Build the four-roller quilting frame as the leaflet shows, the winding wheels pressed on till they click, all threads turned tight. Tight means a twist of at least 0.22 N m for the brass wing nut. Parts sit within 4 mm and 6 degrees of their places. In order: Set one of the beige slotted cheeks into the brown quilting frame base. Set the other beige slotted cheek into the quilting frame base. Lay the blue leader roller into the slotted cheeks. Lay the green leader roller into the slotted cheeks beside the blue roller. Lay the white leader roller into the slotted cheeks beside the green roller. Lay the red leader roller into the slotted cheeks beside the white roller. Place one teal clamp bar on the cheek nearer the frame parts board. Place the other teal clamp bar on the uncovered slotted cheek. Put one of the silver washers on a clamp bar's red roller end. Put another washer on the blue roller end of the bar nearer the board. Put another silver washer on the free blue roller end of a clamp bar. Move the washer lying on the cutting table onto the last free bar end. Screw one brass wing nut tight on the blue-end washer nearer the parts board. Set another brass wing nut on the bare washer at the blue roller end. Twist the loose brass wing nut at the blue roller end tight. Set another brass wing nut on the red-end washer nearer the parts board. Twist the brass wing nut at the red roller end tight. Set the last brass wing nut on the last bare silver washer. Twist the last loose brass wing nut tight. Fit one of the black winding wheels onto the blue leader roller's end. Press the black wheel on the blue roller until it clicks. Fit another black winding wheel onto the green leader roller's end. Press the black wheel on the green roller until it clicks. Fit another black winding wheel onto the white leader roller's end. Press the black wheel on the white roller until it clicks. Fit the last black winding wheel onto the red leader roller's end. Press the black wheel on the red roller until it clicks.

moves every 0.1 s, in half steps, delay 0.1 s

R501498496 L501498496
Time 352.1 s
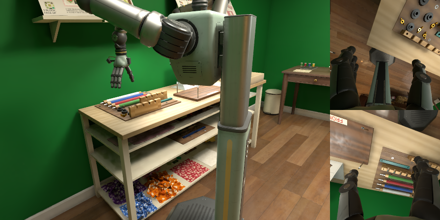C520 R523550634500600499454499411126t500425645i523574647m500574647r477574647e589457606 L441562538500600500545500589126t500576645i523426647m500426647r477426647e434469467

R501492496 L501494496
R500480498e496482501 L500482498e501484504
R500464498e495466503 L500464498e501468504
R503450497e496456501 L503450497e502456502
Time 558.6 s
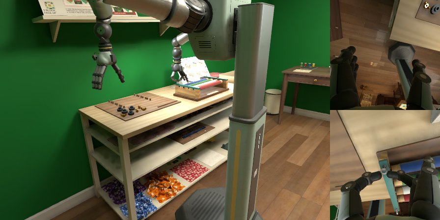C520 R523596682500600499583500555010t500484629i523590639m500511631r477583642e578487646 L432553499500600500563500578126t500576645i523426647m500426647r477426647e448463430

hold
R502500498
R502504498
R502508498
R502510498
R502510498
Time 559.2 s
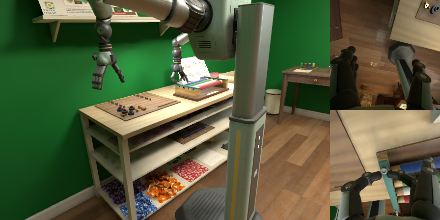C520 R523597682500600500583501555010t500484629i523590639m500511631r477583642e578487646 L432553499500600500563500578126t500576645i523426647m500426647r477426647e448463430

R503512497
R503510497
hold
hold
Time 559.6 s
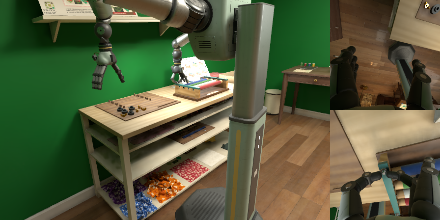C520 R523599682500600499583500555009t500484629i523590639m500510630r477583642e577489645 L432553499500600500563500578126t500576645i523426647m500426647r477426647e448463430

hold
Rt500502499m500497498
Rt500500499m500499500
Rt500499500m500501500
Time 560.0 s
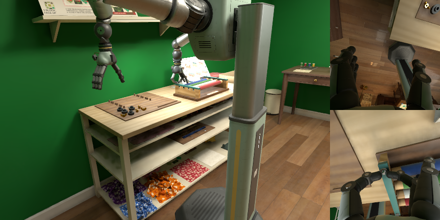C520 R523599682500600500583500555009t500484629i523590639m500510630r477583642e577489645 L432553499500600500563500578126t500576645i523426647m500426647r477426647e448463430

R502498498
Rt500498500m500502500
R502496498t500496500i500505496m500506500r500508495
R502490498t500493500i500508493m500509500r500512492
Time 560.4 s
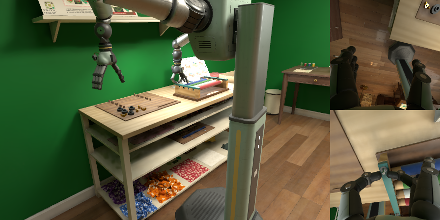C520 R523599682500600499583500555010t500483629i523590639m500511630r477583642e577489645 L432553499500600500563500578126t500576645i523426647m500426647r477426647e448463430

R500480498m500508500r500515490
R493460492t500497500m500506500r500512491
R485444484i500505496r500508494
R464444468i500506496r500505496
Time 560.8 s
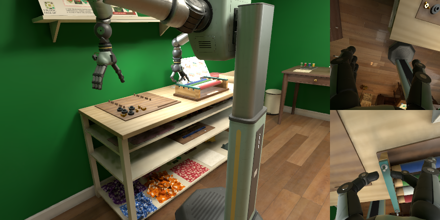C520 R522595681500600500583500555024t500478629i523593637m500520630r477597633e579486646 L432553499500600500563500578126t500576645i523426647m500426647r477426647e448463430

R453456453498502500500i500505496
R455474453
R465488466500502500500i500506495
R482496480
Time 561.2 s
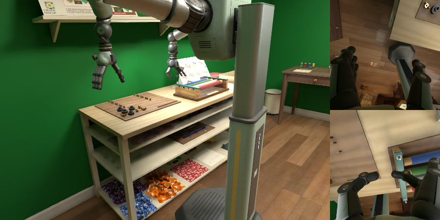C520 R513586673500600499584501554026t500478629i523598633m500521631r477602629e576481645 L432553499500600500563500578126t500576645i523426647m500426647r477426647e448463430

R495498493
R502498498500500500500
hold
hold
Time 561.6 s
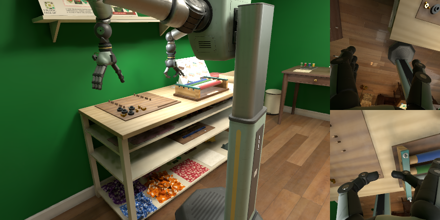C520 R511586671500600500584500554026t500478629i523602629m500521631r477602629e574481644 L432553499500600500563500578126t500576645i523426647m500426647r477426647e448463430

B500499507
B501496520
B502493535
B503491548
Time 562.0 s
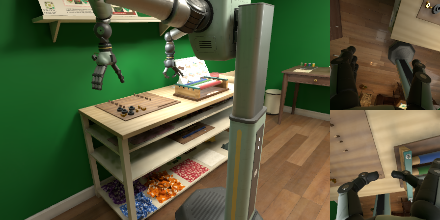C520 R507585670500600500583500556026t500478629i523603629m500521631r477602629e571481645 L433553496500600500561500579126t500576645i523426647m500426647r477426647e450463428

B503490557
B503489566
R502498498 B504488571
B504487574
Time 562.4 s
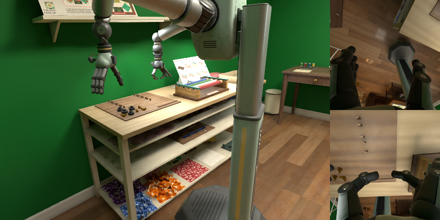C520 R482586661500600499572500569026t500478629i523603629m500521631r477602629e549481647 L438553477500600500547500588126t500576645i523426647m500426647r477426647e466463413

B504487571
B504488569
B504489561
B503491554
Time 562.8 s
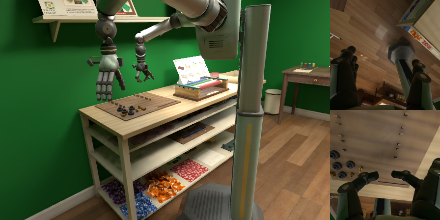C520 R452585642500600500556500583026t500478629i523603629m500521631r477602629e520481643 L448553454500600500527500596126t500576645i523426647m500426647r477426647e490463397

B502493542
B501495529
B500497514
hold
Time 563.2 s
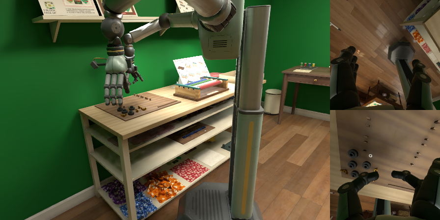C520 R436586628500600500544500590026t500478629i523603629m500521631r477602629e504481638 L457554441500600500514500599126t500576645i523426647m500426647r477426647e506463390

hold
hold
hold
hold
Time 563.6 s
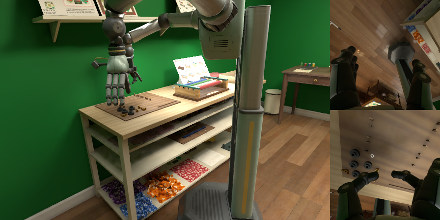C520 R436585628500600500544500590026t500478629i523603629m500521631r477602629e503481638 L458553441500600500513500599126t500576645i523426647m500426647r477426647e507463390

hold
hold
R500510492
R498526483
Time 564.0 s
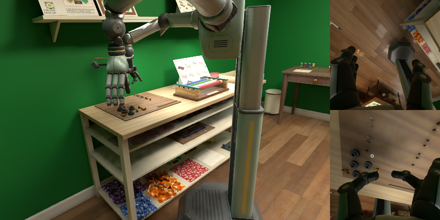C520 R435586628500600500544500590026t500478629i523603629m500521631r477602629e503481638 L458553441500600500513500599126t500576645i523426647m500426647r477426647e507463390

R493546468
R489564457
R486574450502502500500
R488576452
